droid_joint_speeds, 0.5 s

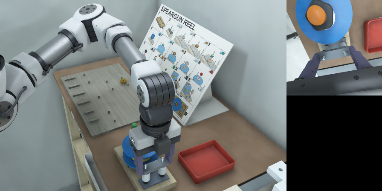R joints -19 104 85 125 76 86 -3, 519 -272 944, 1 0 -100, 98 -21 1, 71. Torso joints 614. Base. Camera 191 -638 1503, 51 64 -58, 78 -62 0

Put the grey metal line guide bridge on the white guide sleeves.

[0.00, -0.01, 0.02, 0.00, 0.02, -0.01, 0.00, 0.21, 0.000, 0.000, 0.000, 0.000]
